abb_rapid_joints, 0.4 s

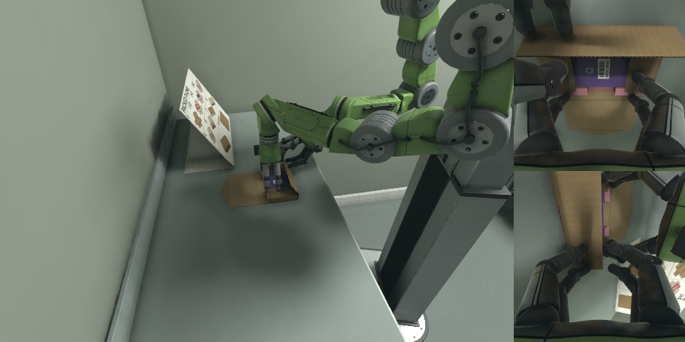R joints -31 -33 3 128 2 -62 37, 396 -68 70, 71 19 -68, 66 18 73, 27, tips 18 -23 147, 18 21 146, -18 21 146, -18 -23 146. L joints -28 -16 68 42 38 -115 -9, 444 -1 37, 0 0 -100, -25 97 0, 91, tips 19 55 147, 18 -52 147, -18 -55 146, -18 55 147. Torso joints 814. Base. Camera 347 709 643, 15 -77 -63, -99 -15 -5
T_ROB_R: MoveAbsJ [-30.8,-33.2,3.0,128.0,2.2,-62.1,36.7], vmax, fine, tool0;
T_ROB_R: g_MoveTo 27.3;
T_ROB_R: Set_thumb [18.2,-22.5,146.6];
T_ROB_R: Set_index [18.4,20.8,145.9];
T_ROB_R: Set_middle [-18.4,21.1,146.2];
T_ROB_R: Set_ring [-18.4,-22.6,146.3];
T_ROB_L: MoveAbsJ [-28.5,-16.2,68.1,42.0,38.3,-115.0,-8.9], vmax, fine, tool0;
T_ROB_L: g_MoveTo 91.3;
T_ROB_L: Set_thumb [18.7,55.0,146.8];
T_ROB_L: Set_index [18.4,-52.3,146.7];
T_ROB_L: Set_middle [-18.4,-54.7,146.5];
T_ROB_L: Set_ring [-18.4,55.1,146.8];
Set_torso [813.8];
Set_base [0.0,0.0,0.0];

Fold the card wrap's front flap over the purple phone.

T_ROB_R: MoveAbsJ [-33.6,-34.8,-1.5,125.4,-16.4,-42.2,43.9], vmax, fine, tool0;
T_ROB_R: g_MoveTo 31.9;
T_ROB_R: Set_thumb [18.2,-23.5,146.8];
T_ROB_R: Set_index [18.4,24.4,146.9];
T_ROB_R: Set_middle [-18.4,23.8,147.1];
T_ROB_R: Set_ring [-18.4,-24.2,146.5];
T_ROB_L: MoveAbsJ [-29.0,-15.6,67.3,41.4,37.3,-114.8,-8.5], vmax, fine, tool0;
T_ROB_L: g_MoveTo 94.4;
T_ROB_L: Set_thumb [17.8,55.0,146.8];
T_ROB_L: Set_index [18.4,-55.6,147.5];
T_ROB_L: Set_middle [-18.4,-55.0,146.4];
T_ROB_L: Set_ring [-18.4,54.7,146.2];
Set_base [0.0,-0.1,0.0];
